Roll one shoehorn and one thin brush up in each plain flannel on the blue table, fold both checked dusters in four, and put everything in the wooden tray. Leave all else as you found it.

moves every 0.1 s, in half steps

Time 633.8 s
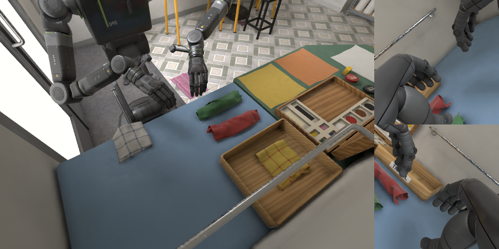C555 R478634372543584468568446451054t515513625i521581625m504581625r487582621l472584610e364638393 L504634389501585447499553585054t515487624i521419626m504419625r487418622l473418609e547578493

R412532523490508486500 L408532521480512502500e489566477
R411534518490508486500 L408534515482512502500
R411536514489506488500 L409534511483512500500
R409538511489506488500e393492565 L408536509485510501500
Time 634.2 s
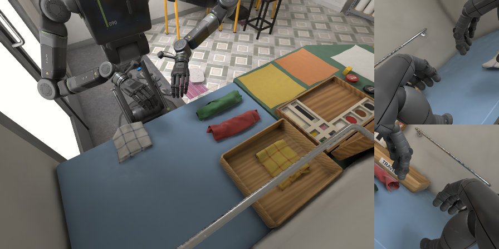C555 R457642376550576458558435452055t515512625i521582625m504582625r487583621l472584610e342641406 L483642392495576435506565575055t515488624i521418626m504418625r487417622l472415609e544592488

R418534506491506489500e405484562 L416534505487508502500
R427532503492504491500 L425532502487508502500
R442526501494502494500 L441526499489508502500e473544468
R460520501495502496500 L458518498493506502500
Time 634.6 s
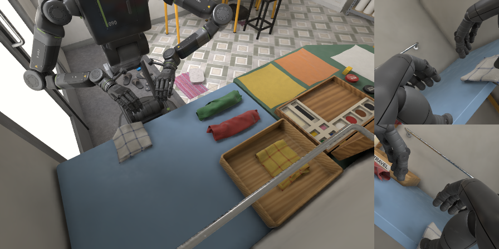C555 R442648377554569453552428454056t515512625i521582625m504582625r487583621l472584610e324637418 L467648392490569428509572568055t515488624i521418626m504418625r487417622l472415609e538605480

R480510497 L477508499
hold
hold
hold
R500498500 L502500501
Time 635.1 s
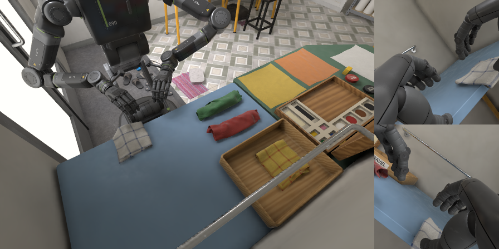C555 R439649377555568452551427455056t515512625i521582625m504582625r487583621l472584610e322637420 L464649392489568428510573567055t515488624i521418626m504418625r487417622l472415609e537606478

Re502508518
Re510524550
Re520536572
Re527536577
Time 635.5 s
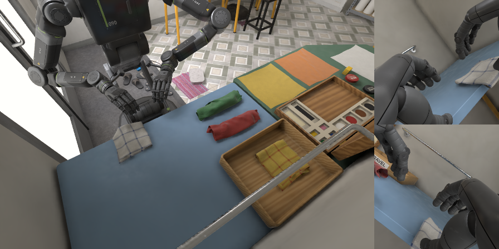C555 R439649377555569452551427455056t515512625i521582625m504582625r487583621l472584610e324641429 L464650392489568428510573567055t515488624i521418626m504418625r487417622l472415609e537606478

Re528532571
Re530526567
Re532522562
Re533520558
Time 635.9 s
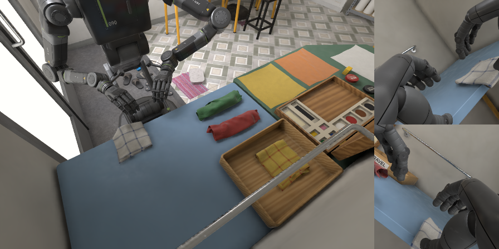C555 R439649377555568452551427455056t515512625i521582625m504582625r487583621l472584610e330646443 L464649392489568428510573567055t515488624i521418626m504418625r487417622l472415609e537606478

Re533518552
Re534516548
Re533512545
Re534510543
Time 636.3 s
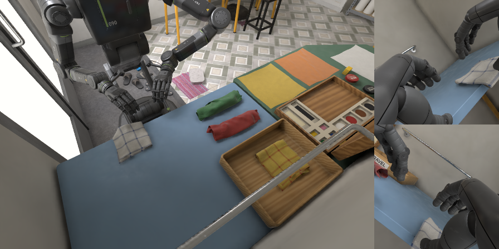C555 R439649377555569452551427454056t515512625i521582625m504582625r487583621l472584610e337650453 L464650392489568428510573567055t515488624i521418626m504418625r487417622l472415609e537606478

Re527508532
hold
hold
hold
